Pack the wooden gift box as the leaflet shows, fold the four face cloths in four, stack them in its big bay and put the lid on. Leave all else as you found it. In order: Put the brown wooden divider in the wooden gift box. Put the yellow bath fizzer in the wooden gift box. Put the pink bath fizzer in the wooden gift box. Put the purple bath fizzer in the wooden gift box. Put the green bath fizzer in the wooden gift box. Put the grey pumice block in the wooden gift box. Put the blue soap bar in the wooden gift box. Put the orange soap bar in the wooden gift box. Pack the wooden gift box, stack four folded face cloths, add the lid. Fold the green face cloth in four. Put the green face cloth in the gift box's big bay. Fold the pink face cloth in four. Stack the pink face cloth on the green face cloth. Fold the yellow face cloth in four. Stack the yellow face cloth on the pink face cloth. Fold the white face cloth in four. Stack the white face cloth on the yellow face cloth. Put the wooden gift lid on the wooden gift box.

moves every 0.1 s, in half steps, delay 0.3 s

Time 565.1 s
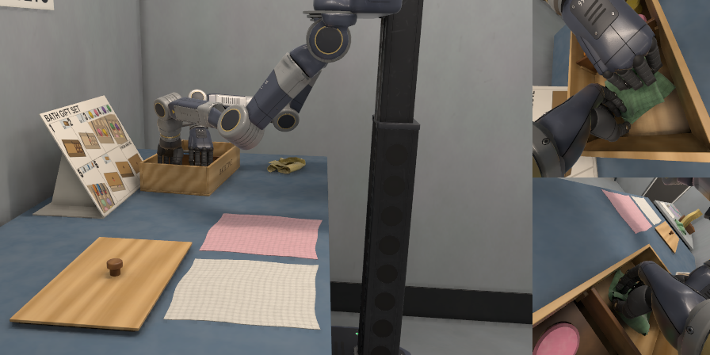C515 R455613677500600500523500403017t515531624i521563626m504563625r487563622l473564609e518572719 L434614657505596473515473405018t515470624i521436625m504438625r487438622l472436609e487562591

L502500499
R502500499
R503500497
R503500497 L502498500
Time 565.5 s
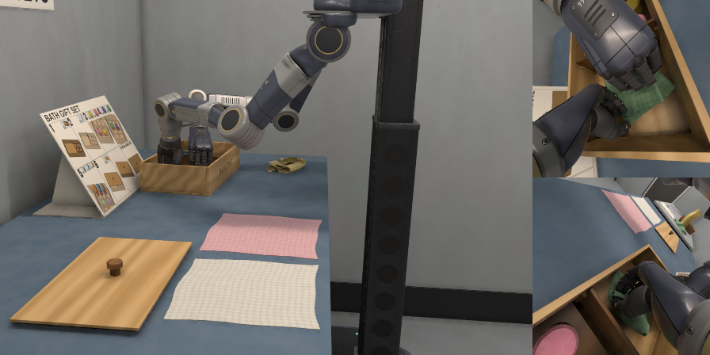C515 R455613677500600500523500403016t515531624i521562625m504563625r487563622l473565609e518572719 L434614657505596473515473405016t515469624i521437626m504438625r487437622l472436609e487562591

R501496496t500496500i500504500m500504500r500504500l500504500 L500494500t500504500i500496500m500496500r500496500l500496500
R503492497 L500490500
R502486499 L502486500m500496500
R504482499502502500500 L501484502
R507474504502506500500 L501476502502504500500l500499500
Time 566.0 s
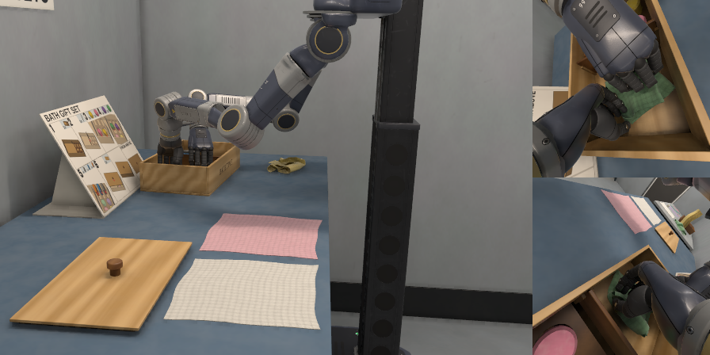C515 R455612676500600500523500403017t515531624i521563625m504563625r487563622l473566609e517572719 L434613657505596473515473405018t515470624i521437626m504437625r487436622l472435609e487562591

R512464509500514500500 L501466502506510501500
R517454513500520500500 L499454504510514501500
R521448516500524500500 L497444505515518500500
R520446518500526500500e520506509 L497442503515520500500
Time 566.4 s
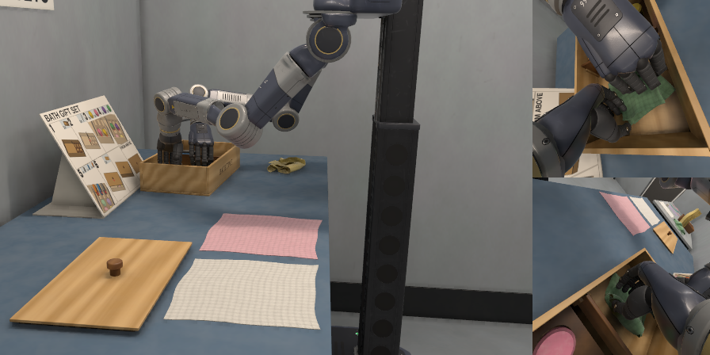C515 R455608676500600500521501402024t515528624i521566625m504567625r487567622l473569609e518572719 L434609658504596474514473405024t515473624i521434626m504433625r487433622l472432609e486561591

R520444520500526498500 L499442504515522500500
R518450517500522498500 L499448504514520502500
R515464512500516500500 L500460502510514501500
R511478507500510500500 L500476500506508500500e489486495
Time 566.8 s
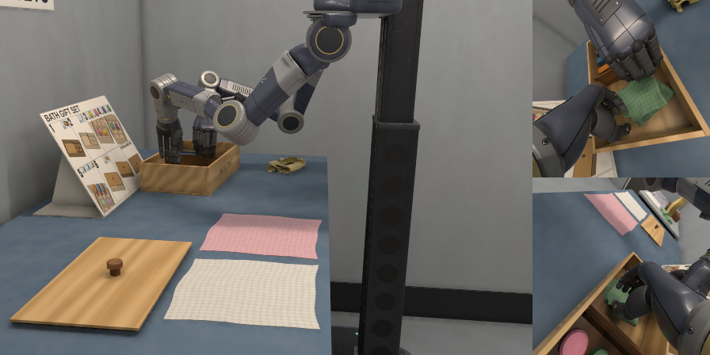C515 R459596680499600500504500400024t515528624i521566625m504567625r487567622l473569609e523574720 L433598659501599483502483402024t515473624i521434626m504433625r487433622l472431609e483559590

hold
L500500500
hold
hold
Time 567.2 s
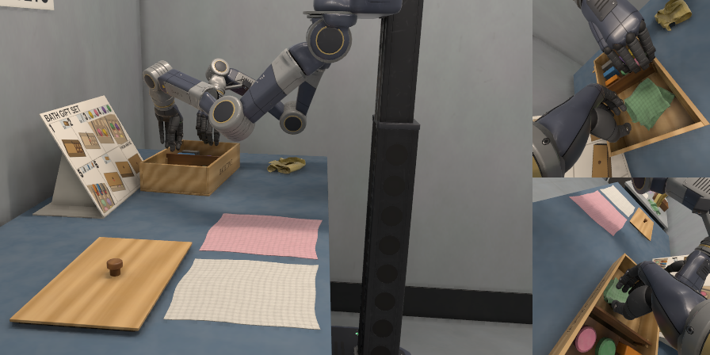C515 R462588683500600500491500400024t515528624i521566625m504567625r487567622l473569609e525575721 L433589660499600491490491401024t515473624i521434626m504433625r487433622l472431609e481556589

hold
L500510502502504500500t500495500i500506500m500505500r500505500l500505500
L499520506503508503500
L496532507507514506500i500506500m500505500r500505500l500505500
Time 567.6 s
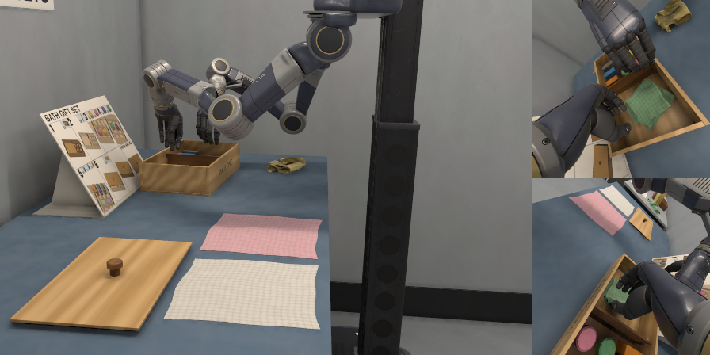C515 R462588683500600500491500400024t515528624i521566625m504567625r487567622l473569609e525575721 L432589660499600491490491401024t515473624i521434626m504433625r487433622l472431609e481556589

L494538509509518506500t500496500i500507500m500505500r500506500l500505500
L491542510509518506500t500496500i500506500m500505500r500505500l500505500
L491542512509518506500i499507499m500505500r500506500l500505500
L493540511507516506500t500496500i499507499m500505500r500506500l500506500
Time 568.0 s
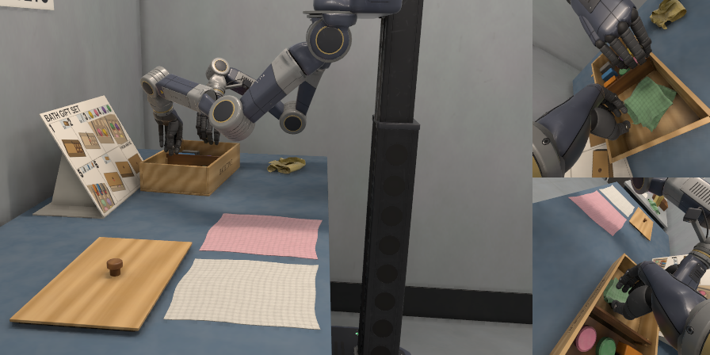C515 R462588683500600500491500400024t515528624i521566625m504567625r487567622l473569609e525575721 L431594662496600495483494402014t515468624i521440626m504439625r487438622l472436609e481556590

L494538509507514506500t500496500m500505500r500506500l500505500
L495534505t499496500m500505500l500505500
L497530503501502502500t499496500m500504500
L498528501t500495500
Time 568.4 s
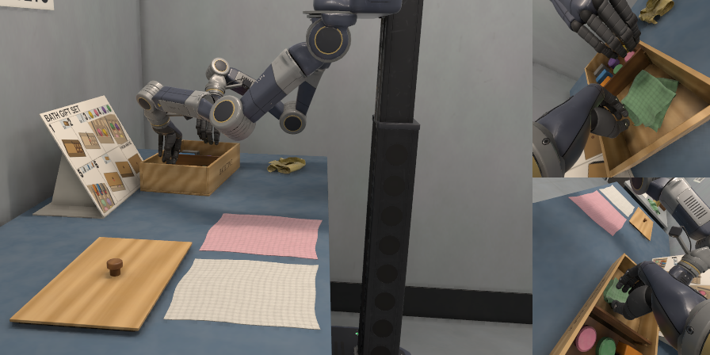C515 R462588683500600500491500400024t515528624i521566625m504567625r487567622l473569609e525575721 L429603664491600501470499405002t516464624i521448625m504445625r487446622l472443609e482557593

L500526502t500496499i500502499m500501499
L500526502t502485495i500508497m501504498
L498526501t502482493i499510496m501505498
L498522501t501492497i500505498m500502499
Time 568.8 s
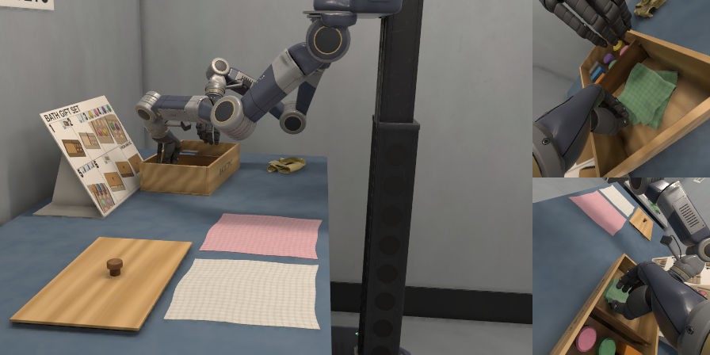C515 R462588683500600500491500400024t515528624i521566625m504567625r487567622l473569609e525575721 L428609665490599503468500405000t515460625i521449625m504450625r487449622l472447609e482557595

L500516502t501498499i500503499m499500500
L502512500t501498499i500504499m500501500r500502500l500501500
L502510499t502486494i499511496m500504498r500504500l500504500
L502508499t504473487i498517492m501507496
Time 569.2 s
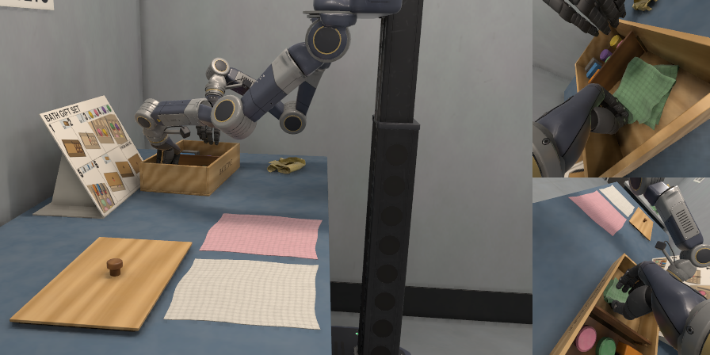C515 R462588683500600500491500400024t515528624i521566625m504567625r487567622l473569609e525575721 L427614666490599503468499405000t515457624i521449625m504451625r487449622l472447609e482557597

L502506500t505468482i497520490m501508495
hold
Lt506471484
Lt505472485m500508496
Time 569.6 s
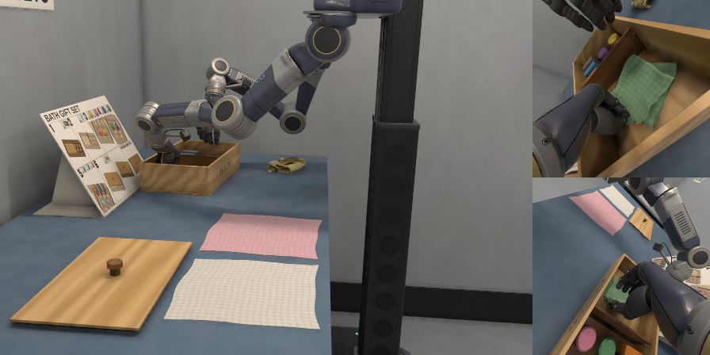C515 R462588683500600500491500400024t515528624i521566625m504567625r487567622l473569609e525575721 L427616666490599503468499405000t514456623i521450625m504452624r487452622l472451609e482557597

hold
hold
hold
L501500496500498500500m501509496
L504500493498496501500
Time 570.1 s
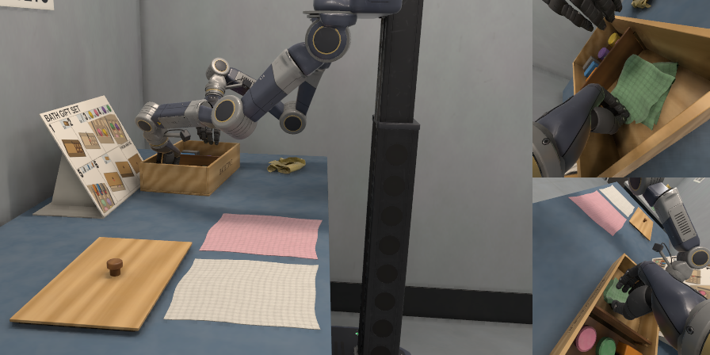C515 R462588683500600500491500400024t515528624i521566625m504567625r487567622l473569609e525575721 L427616666490599503468499405000t514453622i522450625m504452624r487453622l472451609e482557597

L504502491496492501500
L505502489494490500500t506473484i497521490
L505500487491490502500
L505500487491490502500t506473485
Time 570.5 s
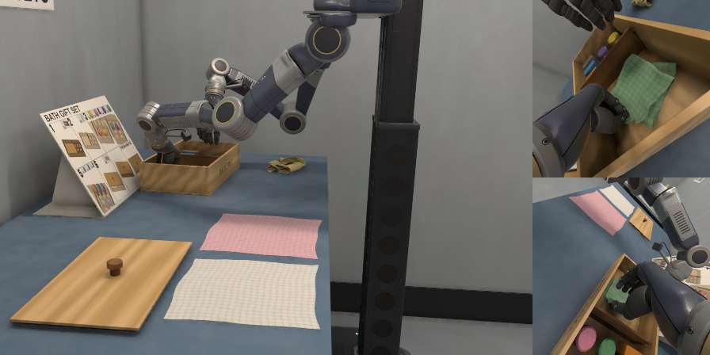C515 R462588683500600500491500400024t515528624i521566625m504567625r487567622l473569609e525575721 L427616665489599501470498404000t513452622i522450625m503453625r487453622l472451609e483558596

L505500487493490502500
L505500487493488502500t506472485
L505500489493488502500
L505500489493490502500m503508495
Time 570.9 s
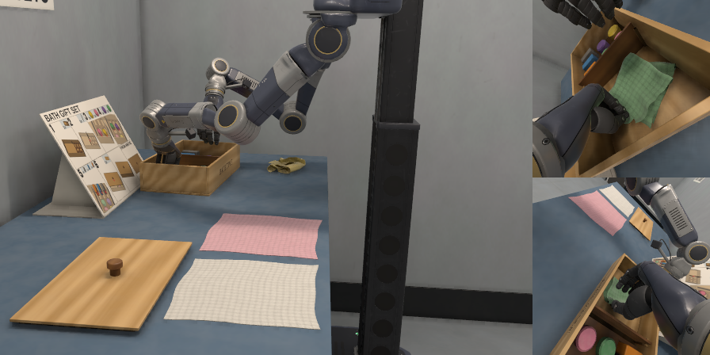C515 R462588683500600500491500400024t515528624i521566625m504567625r487567622l473569609e525575721 L428616662488599494479492403000t513452622i521450626m502453625r487453622l472451609e485560593

L504502491496492501500t506472484
L504502493496494501500i497522489m501509495
hold
hold
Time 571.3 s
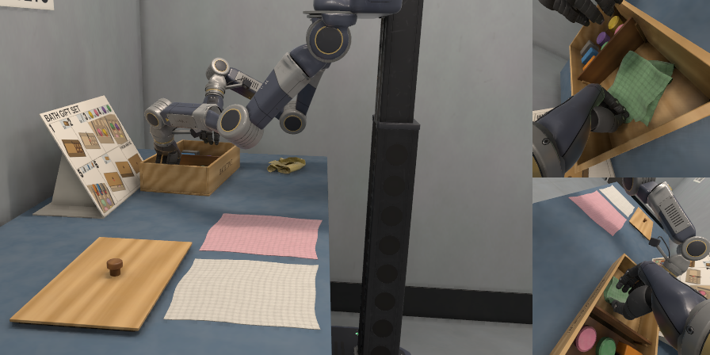C515 R462588683500600500491500400024t515528624i521566625m504567625r487567622l473569609e525575721 L429616660488599489486487402000t515452623i521449626m506452625r487453622l472451609e486562591

hold
hold
hold
Li496521490
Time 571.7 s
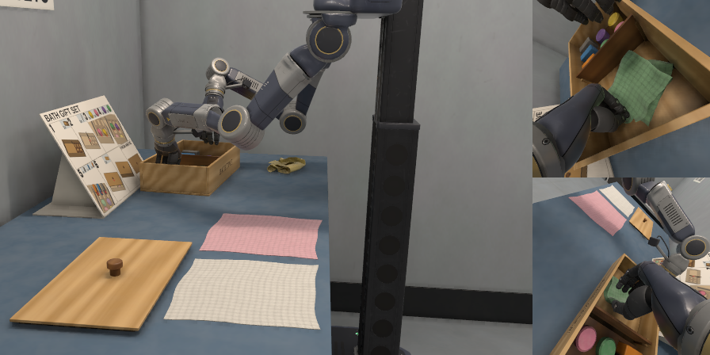C515 R462588683500600500491500400024t515528624i521566625m504567625r487567622l473569609e525575721 L429616659488598487488486402000t513451622i522450625m503453625r487453622l472451609e487562591

hold
Lm502509495
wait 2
Lt506472484
hold
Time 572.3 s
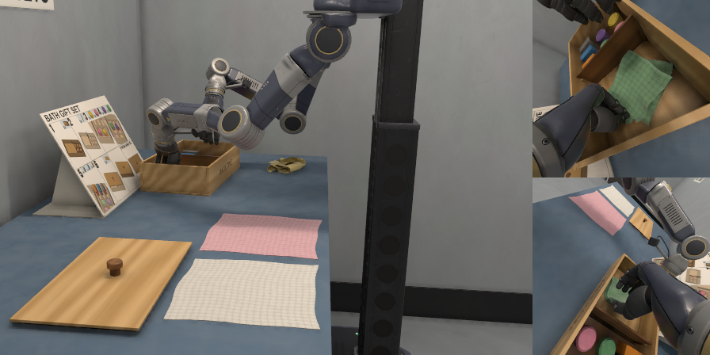C515 R462588683500600500491500400024t515528624i521566625m504567625r487567622l473569609e525575721 L429616659488598487488486402000t513451622i522451625m503453625r487453622l472451609e487562591

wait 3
L502496499
L504490499
L504484501
L506478501500500498500t506473484e491492494
L507462504501498496500t504483491i497511495m500503497r500495500l499495500
L509448506501498494500t502504499i499496499m500491501r500487500l499489501
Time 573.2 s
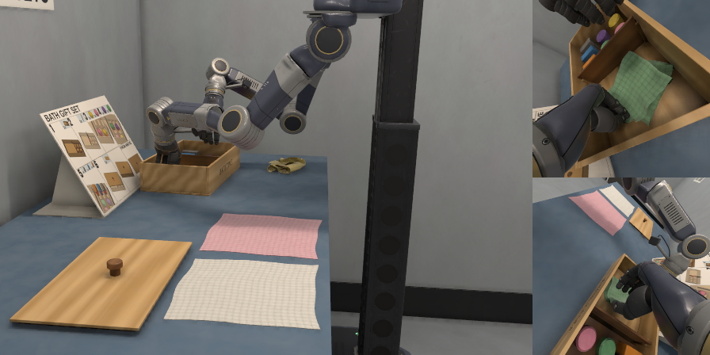C515 R462588683500600500491500400024t515528624i521566625m504567625r487567622l473569609e525575721 L429615659488598487488486402000t514451622i522452625m504453625r487453622l472451609e487562591

L508440508504498493500t502519502i500487500m500486501r499484500l499482501
L508436508504498493500t501522502i501486501m500483501r501489500l500487500
L511434507502498492500i501487501r501491500
L511436507502498490500i500493500m500493500l501496499
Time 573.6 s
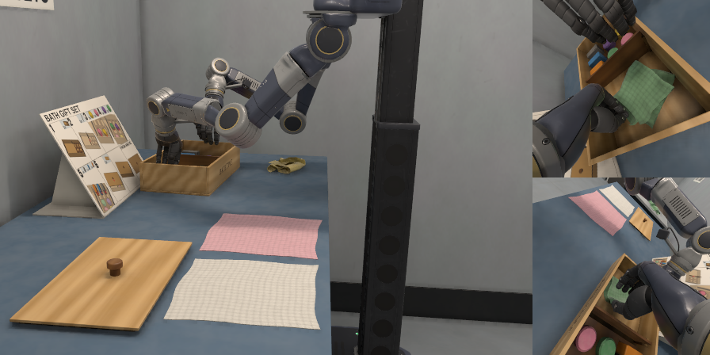C515 R462588683500600500491500400024t515528624i521566625m504567625r487567622l473569609e525575721 L430607660490599488489487402000t513452622i520447626m503451624r487448622l472446610e485561590

L509450506502498492500t500502500i500498499r500497500
L507464506501498494500t501500501i499500499
L505480503
hold
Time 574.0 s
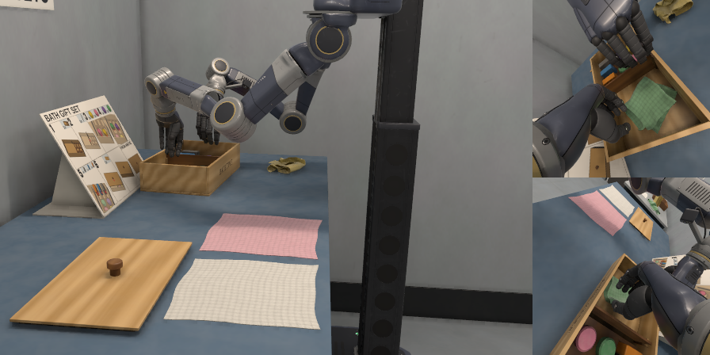C515 R462588683500600500491500400024t515528624i521566625m504567625r487567622l473569609e525575721 L432593662497599490490490401024t514473624i522434626m503434625r488434622l472433610e482557590

hold
hold
hold
hold
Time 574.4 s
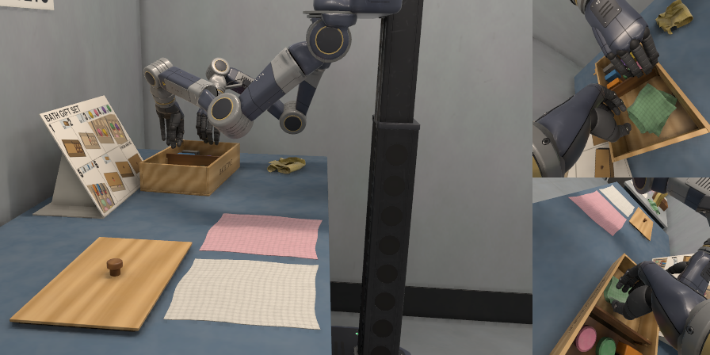C515 R462588683500600500491500400024t515528624i521566625m504567625r487567622l473569609e525575721 L433587663499600491490491401024t515473625i521434625m504433625r488433622l472431609e480555591

Le504506507
Le511512515
Le510512517
Re499504487
Re497508472
Re498508468
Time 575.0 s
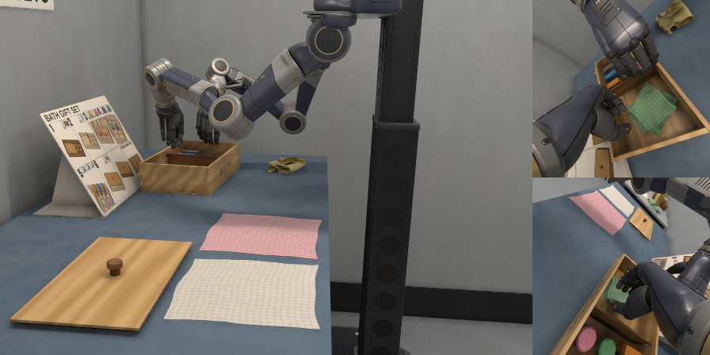C515 R462588683500600500491500400024t515528624i521566625m504567625r487567622l473569609e525575721 L433587663499600491490491401024t515473625i521434625m504433625r488433622l472431609e481557593

Re497508470
R502500499500502500500t500497500i500503500m500503500r500503500l500503500e498508475 L503502497t500503500i500497500m500498500r500497500l500497500
R506500500500508500500 L507500487502494500500
R513498499500514500500 L513496474502486500500
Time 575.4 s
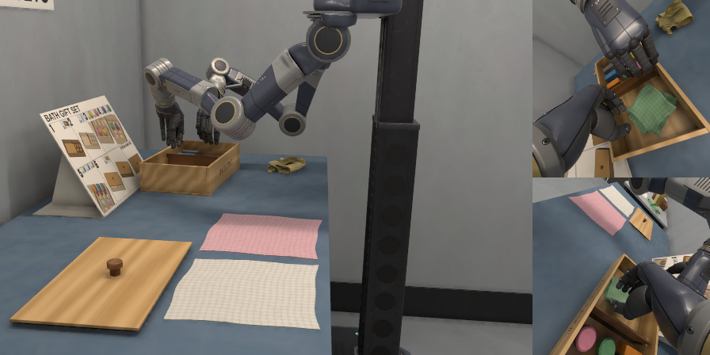C515 R462587683500600500491500400024t515528624i521566625m504567625r487567622l473569609e525576716 L433587663499600491490491401024t515473625i521434625m504433625r488433622l472431609e482557594

R521496497500522500500 L519494457504478501500
R526496496499530498500 L526494447504472499500
R528494497499532498500 L527494443504470499500
R527494499500532500500 L527494443504470499500
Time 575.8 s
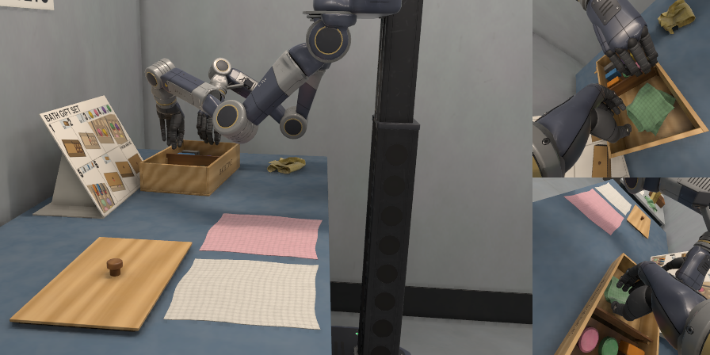C515 R463587683500600500485500401029t515525624i521569625m504569625r487569622l473571609e526578712 L434587660500600492495492400029t515475625i521431625m504431626r488430622l472428609e484560591

R525496498500532500500 L527494443502470499500
R526496496500532498500 L527494443502470499500
R528496497499532498500 L527494443502472499500
R527496499498532500500 L527494443502472499500
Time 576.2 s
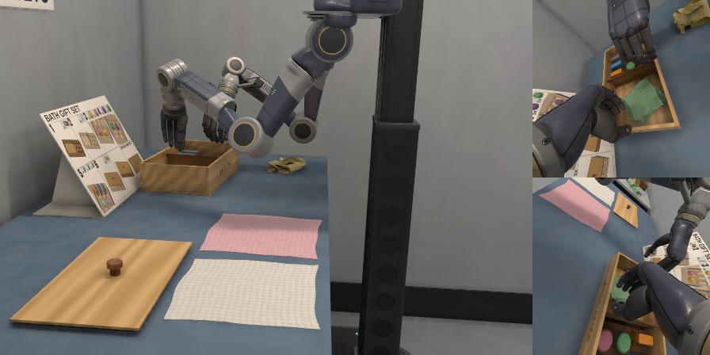C515 R469586682501600499462499408029t515525624i521569625m504570625r487569622l473572609e535581707 L440586648501600496517496402030t515476625i521431625m504431626r488430622l472428609e495569584

R527496499500532498500 L528494445504470499500
R528496497500532498500 L530494446504470499500
R526498494500532500500 L531496450502470500500
R526502494500532500500 L535502459500470500500
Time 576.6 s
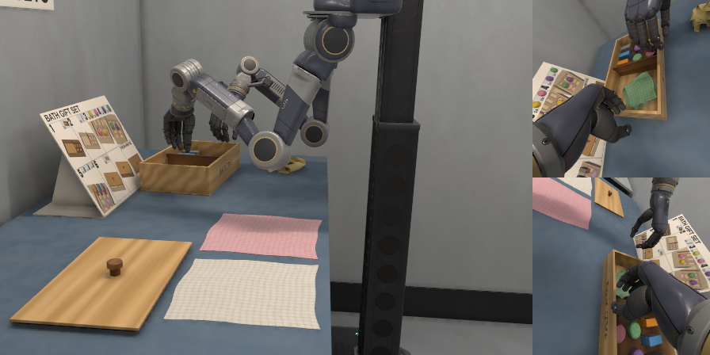C515 R475585682502600498438499422029t515525624i521569625m504570625r487569622l473572609e546583699 L446584634503600499542498409030t515476625i521431625m504431626r488430622l472428609e510577580

R525510490500532500500 L542510472500470500500
R522514487500532500500 L548516483500472500500
R522516485500532500500 L549518488500472500500
R522516485500532500500 L549518488500470500500
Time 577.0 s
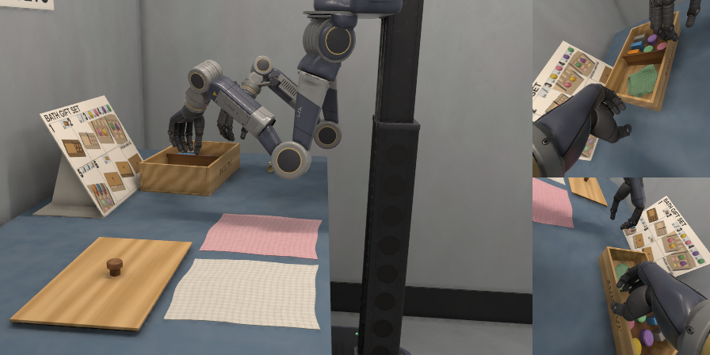C515 R480584681502600497422500437029t515525624i521569625m504570625r487569622l473572609e554583693 L452583625502600502560500420030t515476625i521431625m504431626r488430622l472428609e520580581

R522516485500532502500 L551518488500470500500
R522516485500532502500 L551518488500470500500
R522516485500532500500 L551518486500470500500
R520516485500532500500 L549518486500470500500
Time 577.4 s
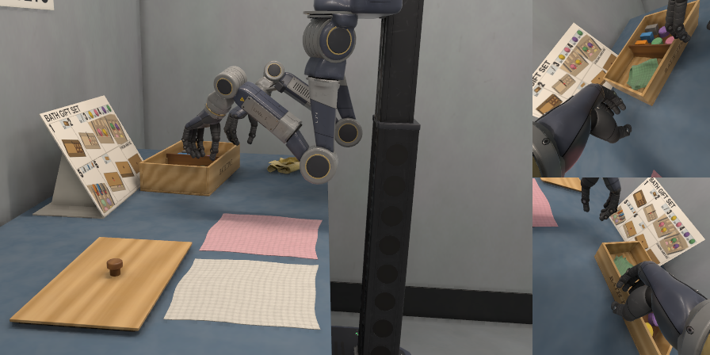C515 R484587678501600497409500458029t515525624i521569625m504570625r487569622l473572609e569580684 L463586622501600503576501436030t515476625i521431625m504431626r488430622l472428609e538583587

R520516487500532500500 L549518488500470500500
R522516487500532502500 L549518488500470500500
R522516485500532502500e555458494 L549518488500470500500
R522516485500532500500e546462497 L549516488500472500500
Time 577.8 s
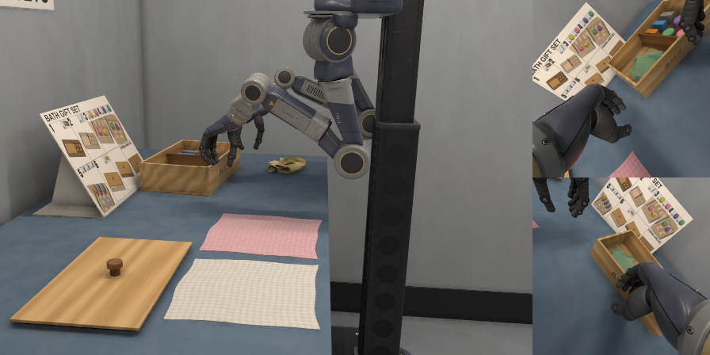C515 R489591675500600496402499482030t515525624i521569625m504570625r487570622l473572609e584572677 L474590619501600504589501455030t515476625i521431625m504431626r488430622l472428609e560580595

R517514490500526500500e533470494 L539514491500476500500
R510510492500518500500e521480497 L527512492500484500500
R505506495e510492501 L514508495500492500500e525478498
R500504498500502500500e504498501
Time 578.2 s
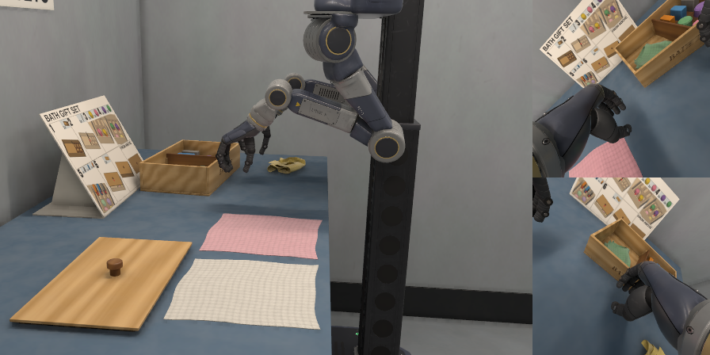C515 R494594671498600496400499507030t515525624i521569625m504570625r487570622l473572609e596563675 L484593616500600505597502477030t515476625i521431625m504431626r488430622l472428609e582568601

hold
hold
hold
hold
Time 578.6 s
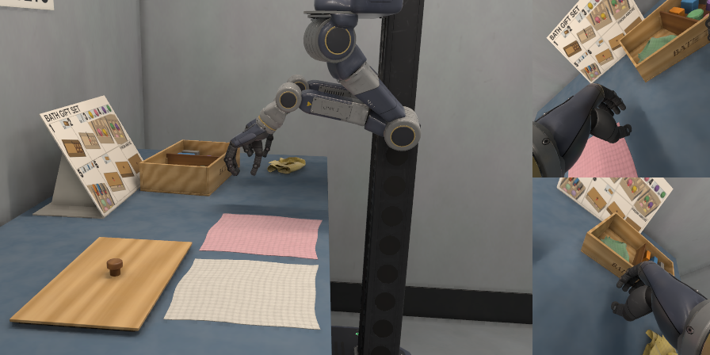C515 R495595670498600496401499515030t515525624i521569625m504570625r487570622l473572609e598560674 L488595615499600505599502484030t515476625i521431625m504431626r488430622l472428609e589563602

Re498508514
Re495514526
hold
hold
hold
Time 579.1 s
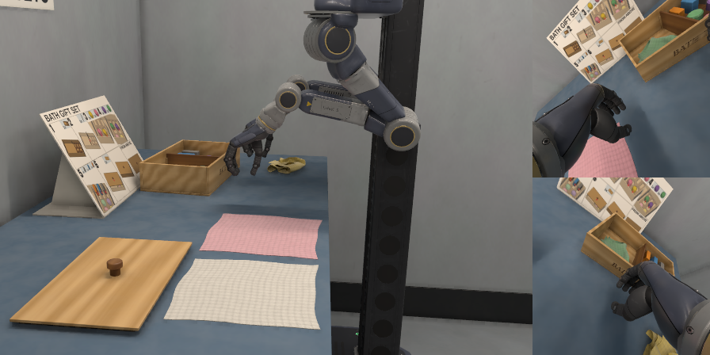C515 R495595670498600496401499515030t515525624i521569625m504570625r487570622l473572609e598562677 L488595615499600505599501484030t515476625i521431625m504431626r488430622l472428609e589563602

hold
B498504500
B494511500
B488520500
B483528501
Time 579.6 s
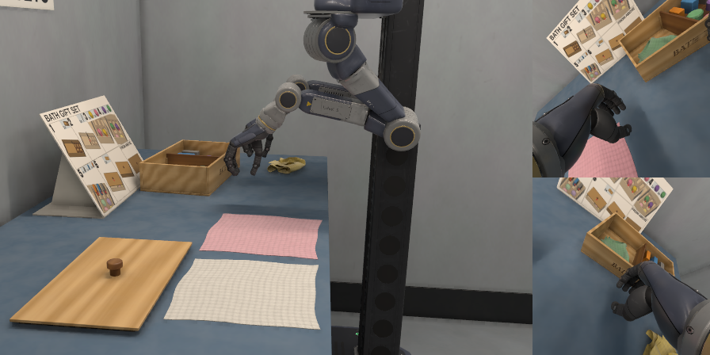C515 R495595670498600496401499515030t515525624i521569625m504570625r487570622l473572609e598562678 L488595615499600505599501484030t515476625i521431625m504431626r488430622l472428609e589563602

L503500495 B479536501
B476543501
B472549501
B470553501
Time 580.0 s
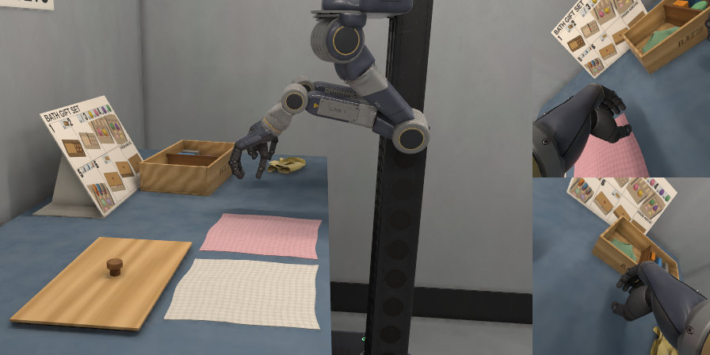C515 R500595660498600496401499515030t515525624i521569625m504570625r487570622l473572609e602562669 L493595605499600504599501484030t515476625i521431625m504431626r488430622l472428609e593563594

B468556500
B467558501
B467558501
B468556501
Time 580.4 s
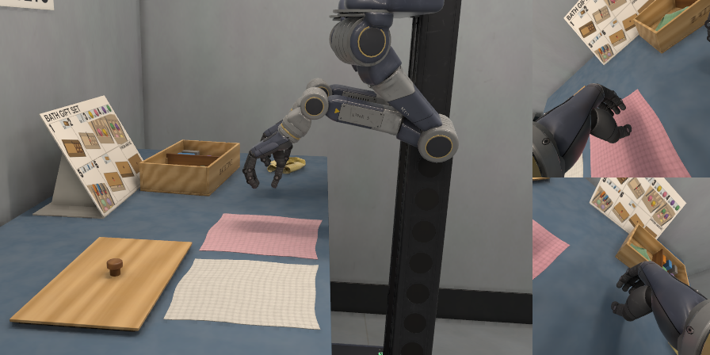C515 R510595636498600496401499515030t515525624i521569625m504570625r487570622l473572609e612562647 L504595581499600504599501485030t515476625i521431625m504431626r488430622l472428609e603563572

B469553501
B472549501
B475544501
B479537500
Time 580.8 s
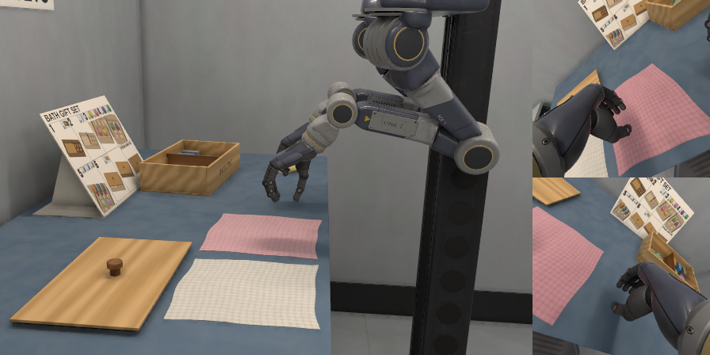C515 R523595609498600496401499515030t515525624i521569625m504570625r487570622l473572609e624562621 L516595554499600505599502485030t515476625i521431625m504431626r488430622l472428609e615563545

B483530500
B487521500
B492512501
hold
